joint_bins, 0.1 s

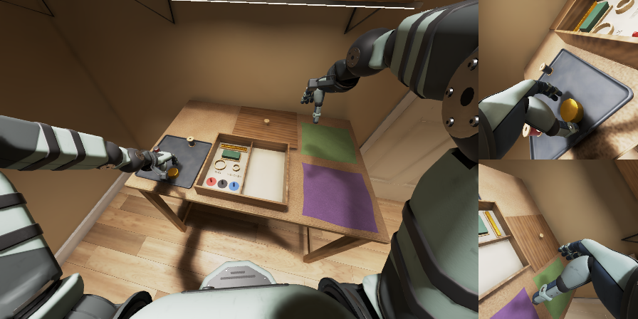R joints 164 -15 -28 102 -35 -27 10, 529 -238 300, 0 0 -100, 100 0 0, 81, tips 13 -10 103, 18 89 104, 3 90 105, -11 90 102. L joints 140 23 0 114 -3 8 -36, 518 252 46, 0 1 -100, -96 27 0, 58, tips 13 -4 104, 20 -75 106, 5 -75 105, -8 -34 55. Torso joints 629. Base. Head -3 51. Camera 129 -4 576, 63 -4 -78, -6 -100 0

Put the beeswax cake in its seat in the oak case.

128 128 128 128 128 128 128 255 128 128 128 128 128 128 128 128 128 128 128 128 125 128 128 127 127 130 127 184 128 128 128 128 128 128 128 128 128 128 128 128 128 128 128 128 128 128
